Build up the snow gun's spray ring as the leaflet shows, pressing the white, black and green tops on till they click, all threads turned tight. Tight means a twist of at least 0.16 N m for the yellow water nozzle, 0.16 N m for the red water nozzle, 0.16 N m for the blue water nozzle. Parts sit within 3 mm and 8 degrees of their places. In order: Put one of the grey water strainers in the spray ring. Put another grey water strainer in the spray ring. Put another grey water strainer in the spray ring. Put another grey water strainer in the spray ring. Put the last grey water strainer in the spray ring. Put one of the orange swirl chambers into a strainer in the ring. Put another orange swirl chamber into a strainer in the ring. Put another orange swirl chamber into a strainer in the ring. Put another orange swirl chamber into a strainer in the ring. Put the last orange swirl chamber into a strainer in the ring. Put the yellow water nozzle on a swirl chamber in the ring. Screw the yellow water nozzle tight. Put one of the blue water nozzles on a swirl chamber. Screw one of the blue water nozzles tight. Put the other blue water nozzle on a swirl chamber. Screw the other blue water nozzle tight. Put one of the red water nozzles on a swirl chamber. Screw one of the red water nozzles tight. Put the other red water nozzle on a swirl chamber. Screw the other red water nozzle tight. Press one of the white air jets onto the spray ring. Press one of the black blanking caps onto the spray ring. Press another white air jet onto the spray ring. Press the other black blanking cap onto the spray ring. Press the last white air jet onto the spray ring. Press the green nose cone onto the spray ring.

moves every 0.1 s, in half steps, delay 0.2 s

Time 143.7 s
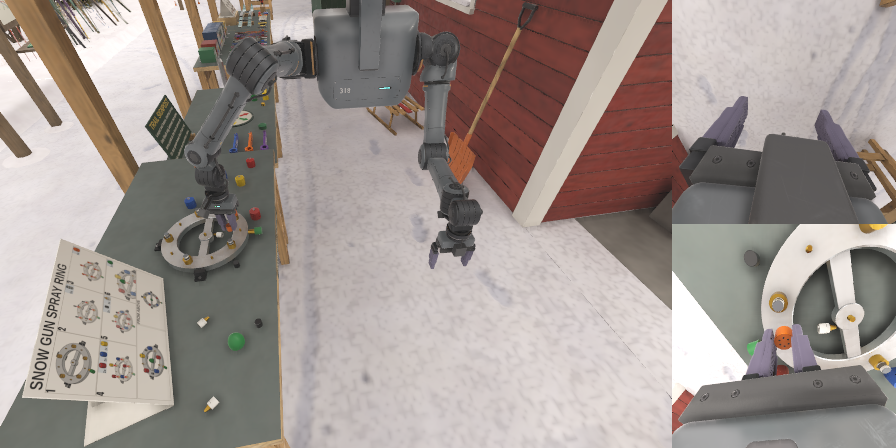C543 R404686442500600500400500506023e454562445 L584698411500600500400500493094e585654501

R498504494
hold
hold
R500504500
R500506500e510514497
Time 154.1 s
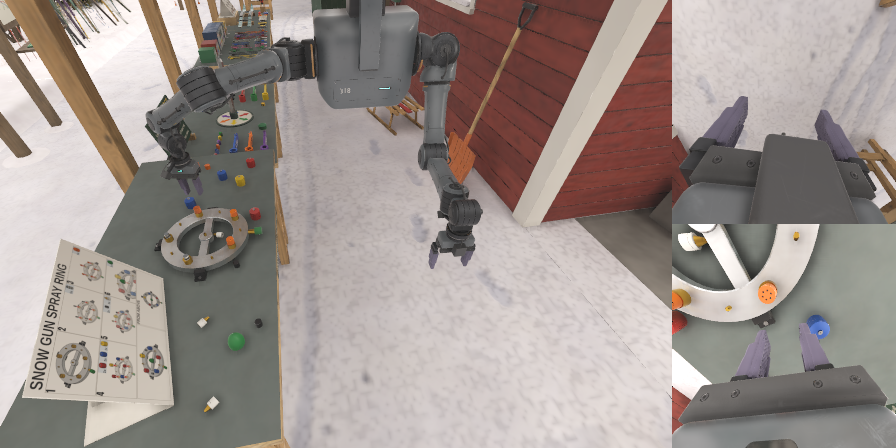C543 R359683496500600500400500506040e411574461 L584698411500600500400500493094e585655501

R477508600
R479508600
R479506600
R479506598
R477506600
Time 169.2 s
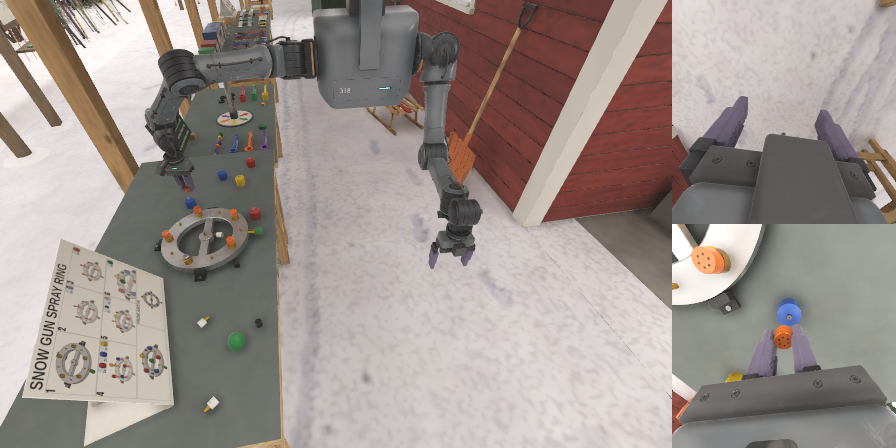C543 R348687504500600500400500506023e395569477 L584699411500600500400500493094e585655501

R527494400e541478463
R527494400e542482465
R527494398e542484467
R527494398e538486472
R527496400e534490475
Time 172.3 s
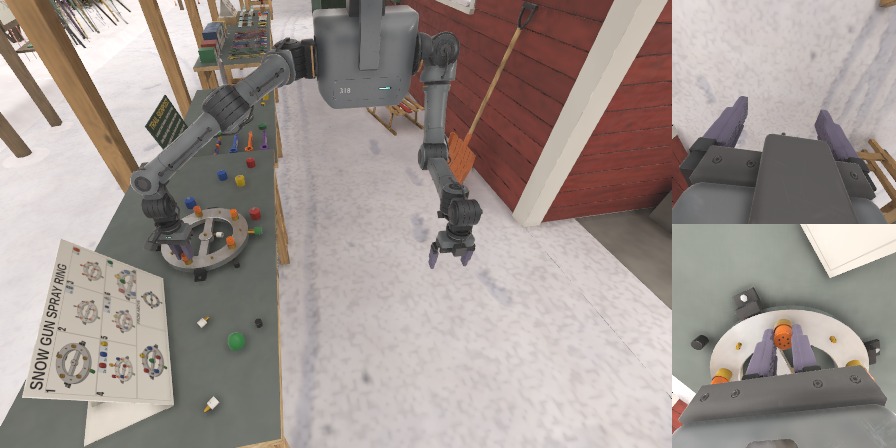C543 R371694422500600499400500506023e428583451 L584699411500600500400500493094e585655501

hold
hold
hold
hold
R501488504
R501468512
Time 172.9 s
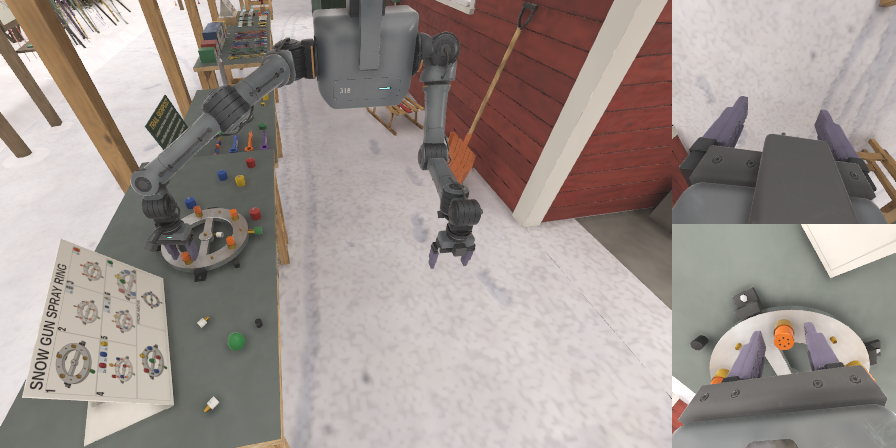C543 R371694422500600499400500506053e428584451 L584699411500600500400500493094e585655501

R506460534500496500500
R511470568500492500500
R515484596500490500500
R516492606502486499500
R516496606502482499500e519498494
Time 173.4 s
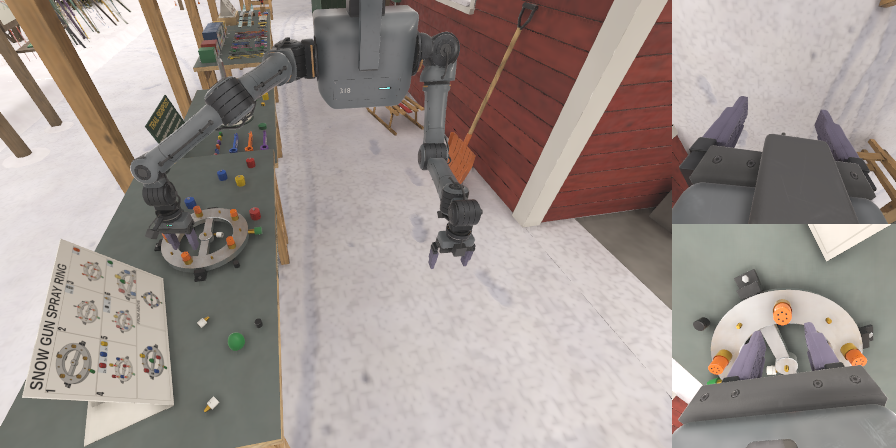C543 R373687433500600498400500502053e435577448 L584698411500600500400500493094e585655501

R516500604502482499500e509502495
R516502604502482499500
R516502606502480499500
R516502606500480500500
R514502606500482500500
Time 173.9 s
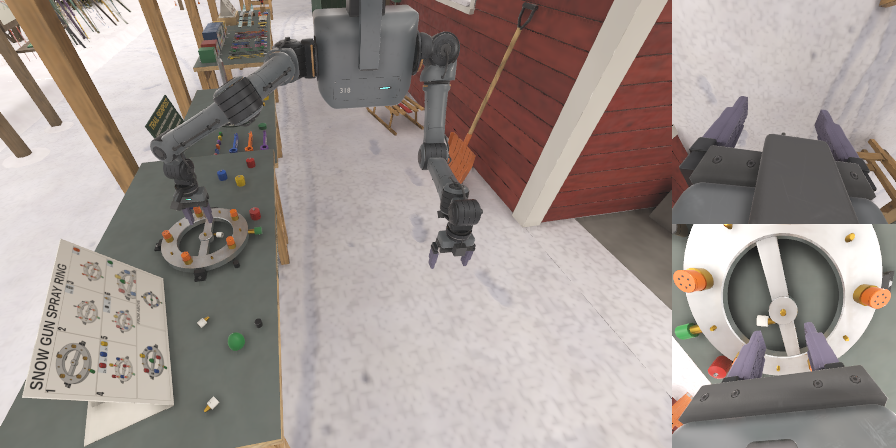C543 R377686462500600499401499485053e438579447 L584698411500600500400500493094e585654501

R516500604502482499500
R516500604502482499500
R516502604502482499500e458522519
R516502606500480500500
R514500606500480500500e433510534
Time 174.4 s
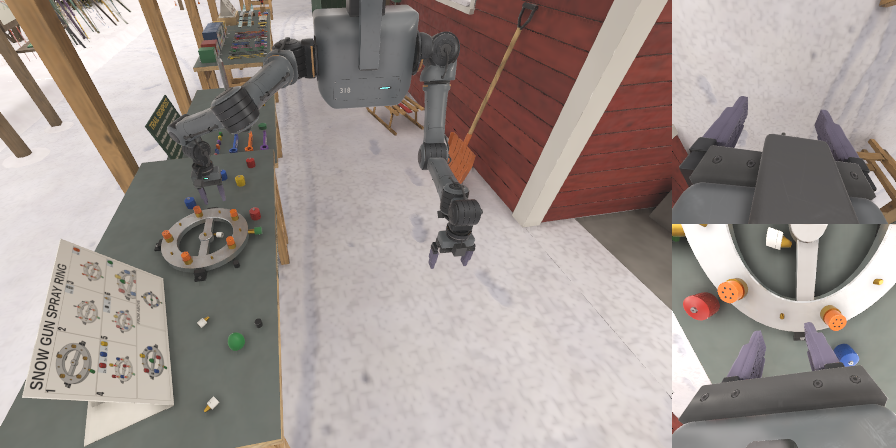C543 R381686489499600499405499470053e433584449 L584698411500600500400500493094e585654501

R514502606502482499500e424498541
R516504604501482498500
R518506603501480498500e421510558
R515510602500480500500e418502563
R514516592500482500500e428510567
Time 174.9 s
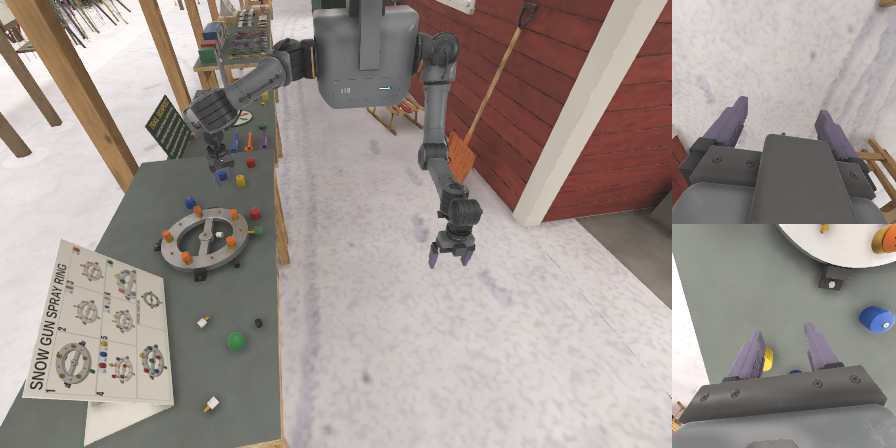C543 R385687518500600500412500453053e415588459 L583698411500600500400500493094e585655501

R513522573502486499500
R508528548500490500500
R502524522
R500510508
R501500502502500499500
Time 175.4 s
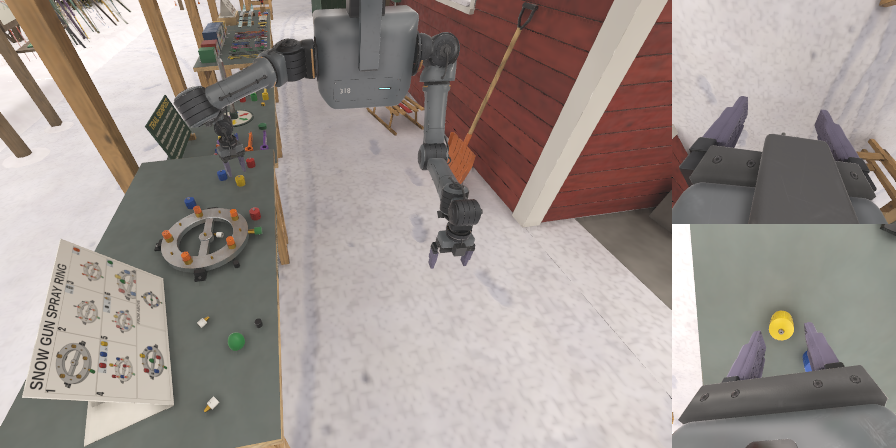C543 R389693541500600499420500440053e397592476 L584698411500600500400500493094e585655501

hold
R499500498
R500508500
R500520500
R500530500
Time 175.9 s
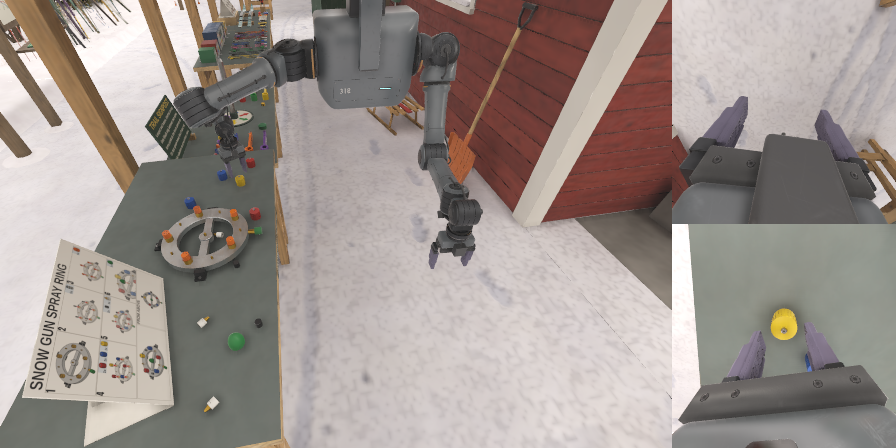C543 R389694541500600500420500440053e397592476 L584698411500600500400500493094e585655501

R499538498
R500536500
R500526500
R500514500
R500506500
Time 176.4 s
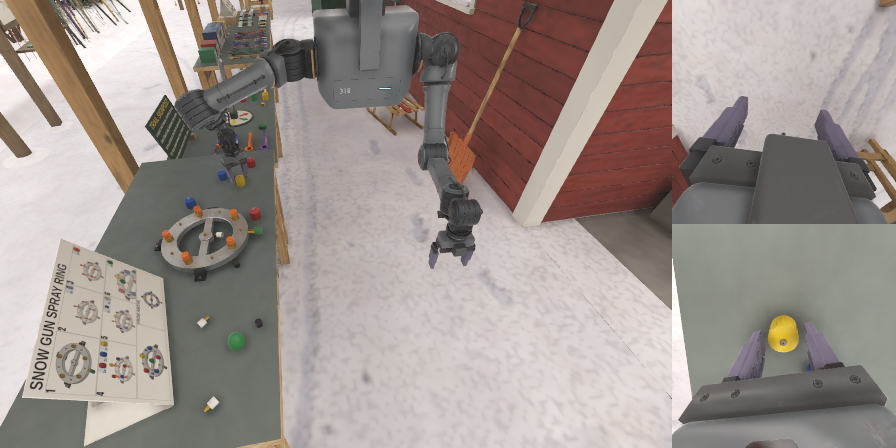C543 R389702541500600500420500440053e396595478 L584698411500600500400500493094e585655501

hold
hold
R500500500500500500479
hold
hold
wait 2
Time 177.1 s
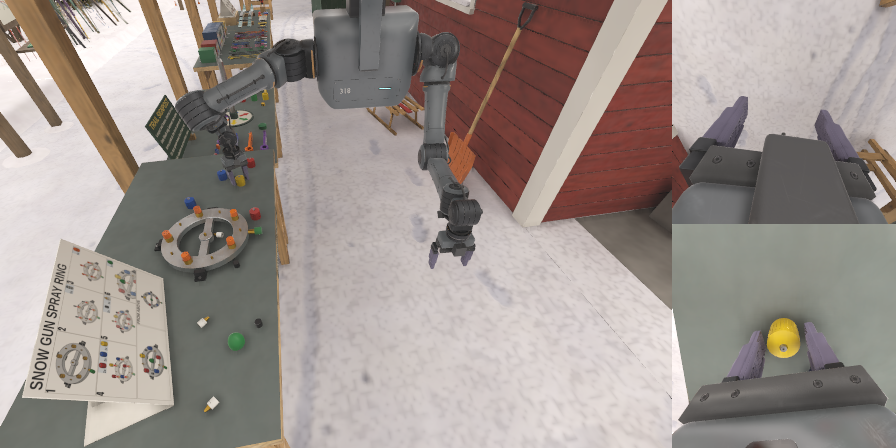C543 R389704541500600500420500440053e396596478 L584698411500600500400500493094e585655501

hold
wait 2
R499496498
R498476494
R495454489500496500500
R484444465500484500500
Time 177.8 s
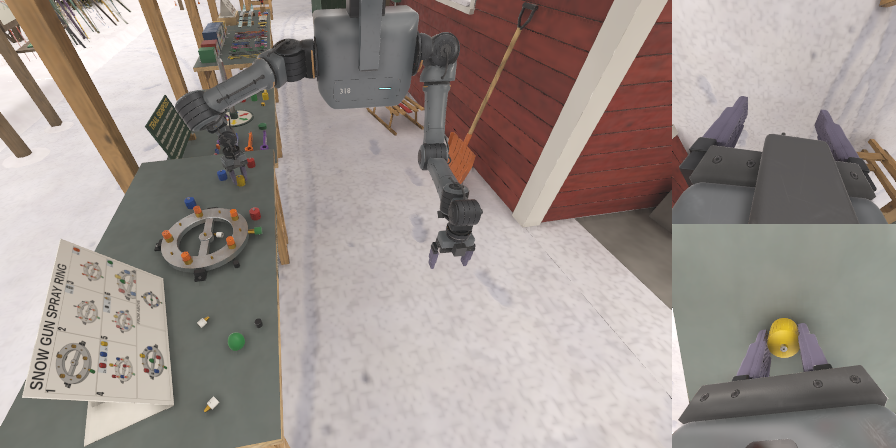C543 R389704541500600500420500440038e396595478 L584699411500600500400500493094e585655501

R472444441500472500500
R464452421500456500500
R460462414500444500500
R457472410500440500500
R457480408498438501500
